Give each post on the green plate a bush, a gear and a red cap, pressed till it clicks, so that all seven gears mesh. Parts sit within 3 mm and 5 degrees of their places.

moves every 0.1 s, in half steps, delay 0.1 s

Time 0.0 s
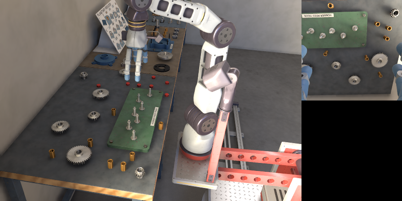C534 R492618486500600500482500402126t518426647i518574647m482574647r482426647e570594521

hold
B500495500
B500483500
B500471500
B500467500
B500476500
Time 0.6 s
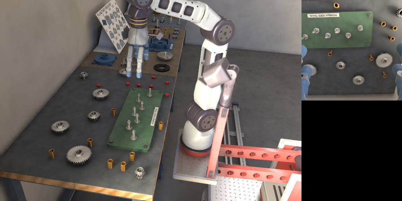C534 R494618494500600500482500402126t518426647i518574647m482574647r482426647e571594527

hold
hold
hold
hold
hold
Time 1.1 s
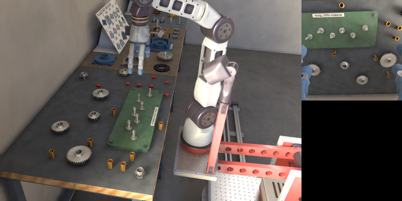C534 R494618498500600500482500402126t518426647i518574647m482574647r482426647e572594533

hold
R478500517t500503500i500498500m500498500r500502500
R457504537500498500500t500506500i500494500m500494500r500506500
R437516554500496500500t500509500i500491500m500491500r500509500
R428530561500494500500t500510500i500490500m500490500r500510500
R428552561500492500500t500509500i500490500m500490500r500510500
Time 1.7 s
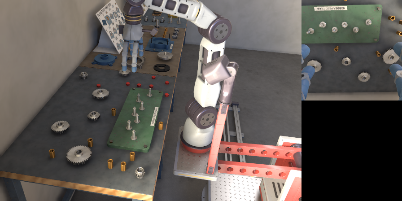C534 R486619505500600500484500401119t518432647i518568647m482568647r482432647e568594532

R435568556500492500500t500507500i500489500m500489500r500511500
R442582549502492502500t500505500i500489500m500489500r500511500
R449590542502492502500t500505500i500489500m500489500r500511500
R459596534500492502500t500506500i500489500m500489500r500511500
R466600529500492500500t500507500i500489500m500489500r500511500
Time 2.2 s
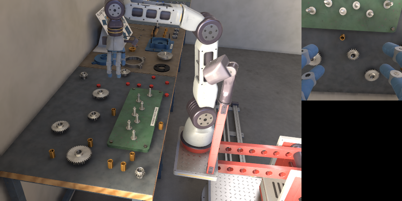C534 R469638519500600500491500400091t518444647i518551647m482551647r482449647e560595531

R473604526502492500500t500508500i500489500m500489500r500511500
R477608522502492502500t500509500i500489500m500489500r500511500
R480606517500492502500t500509500i500488500m500488500r500512500
R486606512500492502500t500509500i500495500m500495500r500505500
R491602507500494500500t500509500i500495500m500495500r500505500
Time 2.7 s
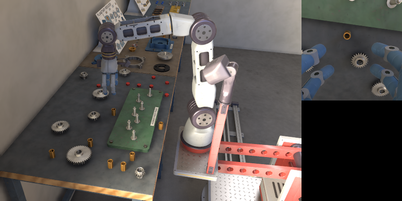C534 R461666526500600500499500400063t518456647i518535647m482535647r482465647e554596531

R495590505500496500500t500509500i500496500m500496500r500504500
R496570503t500505500
R498548502500498502500t500506500
R500524500t500503499i500495499m500495499r500505499
Rt500507498i500490497m500490497r500510497
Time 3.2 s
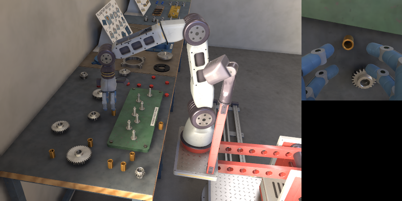C534 R459688527500600500503500400046t518468647i518529647m482529647r482471647e549597531

Rt500502500i500501500m500501500r500500499
hold
Ri500505501m500505501r500494501
Ri500502500m500502500r500497501
hold
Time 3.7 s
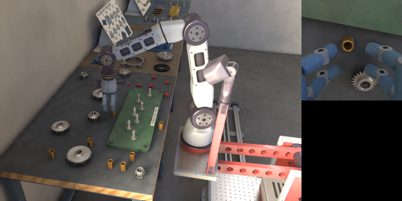C534 R459689527500600500503500400041t518471647i518528647m482528647r482473646e549597531

hold
R497500507
R494506511
R495526509
R498544502
R500532500
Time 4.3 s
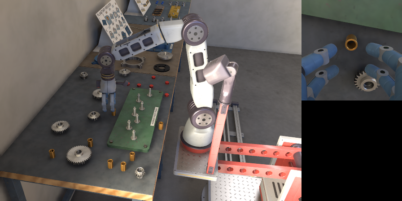C534 R458691528500600500503500400041t518471647i518529646m482529646r482471647e547597531

hold
R500500500
hold
R500502500t500502500i500499500m500499500r500502500
R500508500t500506500i500495500m500495500r500505500
R500514500t500509500i500492500m500492500r500508500
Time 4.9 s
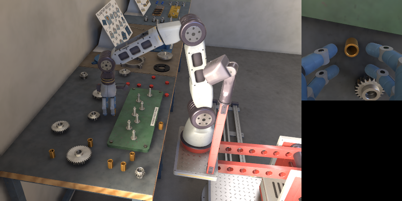C534 R458696528500600500503500400040t518472647i518528646m482528646r482472647e546597531

R500510500t500511500i500489500m500489500r500510500
R500504500t500511500i500488500m500488500r500512500
Rt500506500i500489500m500489500r500511500
Rt500501500i500499500m500495500r500505500
Rt500503499i500497499m500499500
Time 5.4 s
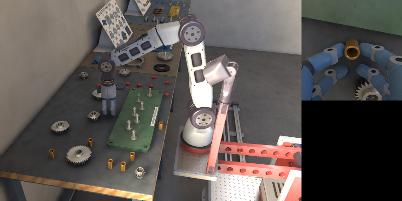C534 R458698528500600500503500400017t518484648i518517648m482513647r482486647e545597531

Rt500509497i500490496m500494497r500506497
Rt500514495i500482493m500486494r500514494
Rt500516493i500477490m500482491r500518491
Rm500487494r500513494
Rt500515493i500476490
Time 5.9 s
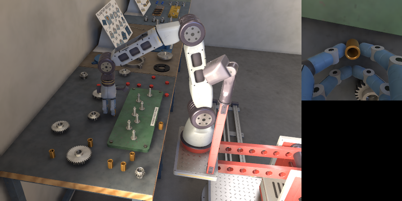C534 R458698528500600500503500400015t518486647i518517647m482506643r482494643e545597531

R500496500
R505476503500498500500i500477490
R512454510500496500500
R530440528500494500500
R549438545500492500500
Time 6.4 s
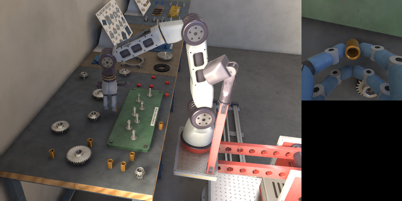C534 R460691530500600500505500400015t518486647i518517647m482506643r482494643e548597532

R563446558500492500500
R570460563500490498500
R574472566500488498500
R577480568502488500500
R577488570502488500500
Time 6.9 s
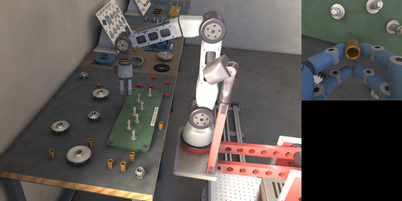C534 R479680547500600499515499401015t518486647i518517647m482505643r482494643e567594533

R577494570500490498500
R570498565500492498500
R561500556502492500500
R547502544
R533500530502498498500
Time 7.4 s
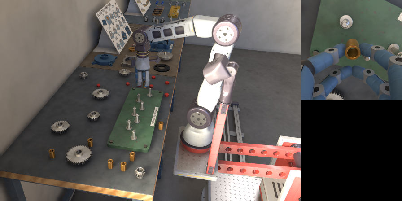C534 R497678563499600499523500403015t518486647i518517647m482505643r482494643e581595528

R516500516
hold
R500500500
hold
R500500500
R506508501
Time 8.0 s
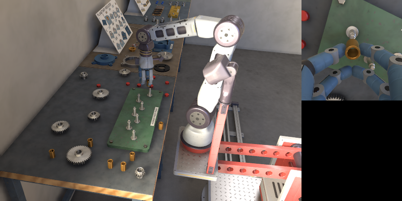C534 R500679566500600500524500403015t518486647i518517647m482505643r482494643e583595526

R512518502
R510522503
R504524501
R502528500
R500532500
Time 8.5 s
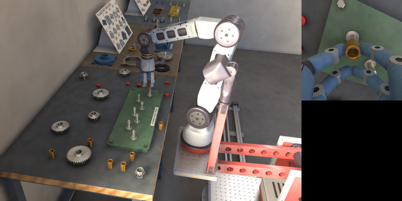C534 R502683567500600500524500403015t518486647i518517647m482505643r482494643e583595526

R500534500
R500534500
R500526500
R500518500
R500510500
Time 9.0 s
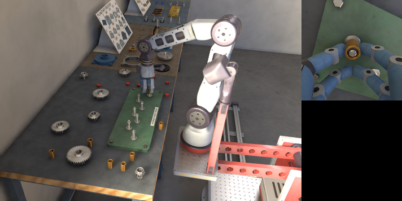C534 R502692567500600500524500403015t518486647i518517647m482505643r482494643e580595527

hold
hold
hold
R500498500500498500500t500508498i500488496m500494498r500506498
Rt500501500i500499500m500499500r500501500
R500500500t500499500i500501500m500501500r500499500
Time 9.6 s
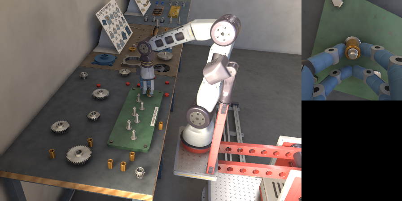C534 R502693567500600500524500403015t518486647i518517647m482506643r482494644e580595527

hold
Rt500499499i500500499m500501499r500499499
Ri500501499
R500498500t500495499i500504499m500505500r500495500
R500492500t500492500i500508500m500512502r500488502
R500472498t500490500i500509500m500516503r500484503
R499452492t500490500i500510500m500517502r500483502
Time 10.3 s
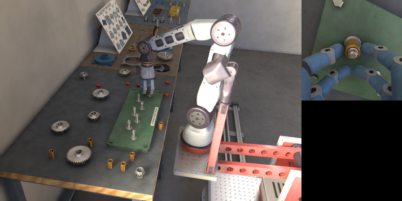C534 R502692567500600500524500403027t518480646i518522647m482512644r482488644e580595527

R495444462500494502500t500490500i500510500m500515502r500485502
R489448427500488500500i500506500m500511501r500490501
R486466403500484500500i500502500r500494500
R484486393500482500500t500499500r500497500
R486496389498482500500
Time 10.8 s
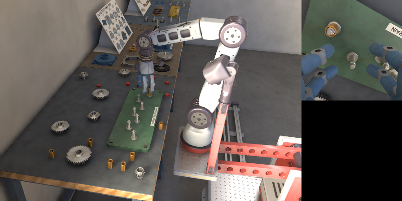C534 R500680553500600501532501405051t518467647i518534647m482532647r482468647e589596527

R486500389498480500500
R484502389498478500500
R484502389498478500500
R484500389498478500500
R484502387498476498500
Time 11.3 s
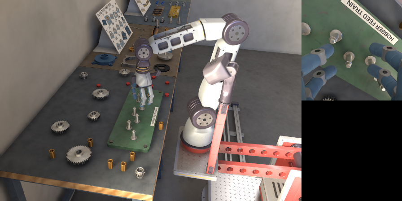C534 R496679523500600501549501413050t518467647i518533647m482533647r482467647e588596535

R484502387498476498500
R484502389498476500500
R484502389498476500500
R484502387498476500500
R484502387498478500500
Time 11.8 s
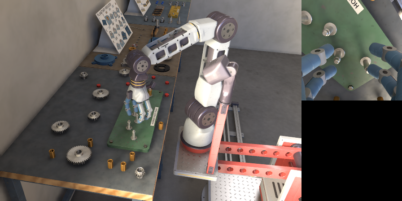C534 R492679493500600501567501426050t518467647i518533647m482533647r482467647e574594534

R484502389498480500500
R484506389498480500500
R484512391498480500500
R486526403498484500500
R488540421498488500500
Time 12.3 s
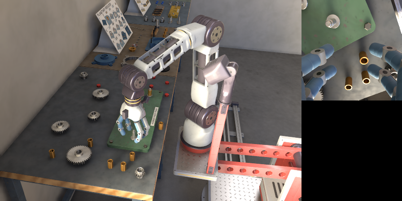C534 R488680463500600501580501441050t518467647i518533647m482533647r482467647e558596522

R493544451498490498500
R497538476
R499522492498498500500
hold
hold
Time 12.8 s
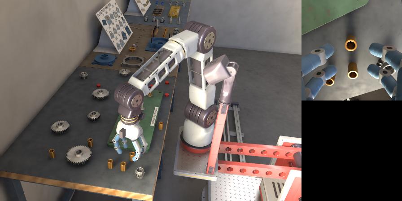C534 R487690451500600500585500447050t518467647i518533647m482533647r482467647e551598513

hold
R498522500t500504500i500496500m500496500r500504500
R496544499t500507500i500493500m500493500r500507500
R498540498t500510500i500490500m500490500r500510500
R500524500t500511500i500489500m500489500r500511500
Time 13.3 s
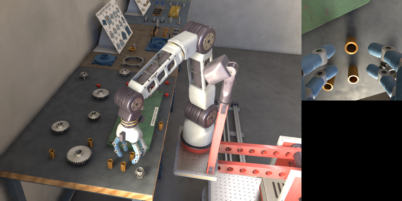C534 R486694451500600500585500447044t518470647i518531647m482530647r482470647e549598512

Rt500511500i500488500m500488500r500512500
Rt500511500i500488500m500488500r500512500
Rt500502499i500496499m500496499r500504499
Rt500506497i500490496m500491496r500509496
Rt500511495i500483492m500486493r500514493
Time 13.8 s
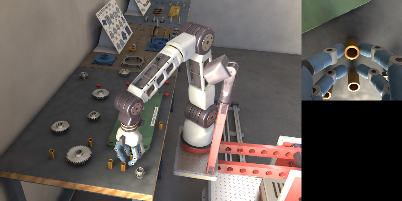C534 R486697451500600500585500447018t518484647i518517647m482514647r482485647e549599511

Rt500514495i500481492m500483493r500516493
Rm500489495
Rt500514494i500481492m500491496
hold
hold
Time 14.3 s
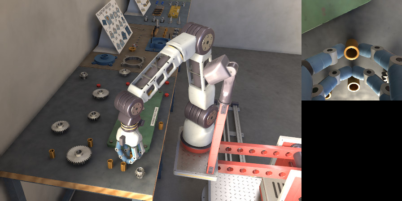C534 R486697451500600500585500447015t518485646i518516646m482506642r482494642e549599511

R501478506
R500454514500504500500
R500440538500508500500
R499442563500510500500
R500448583500510500500
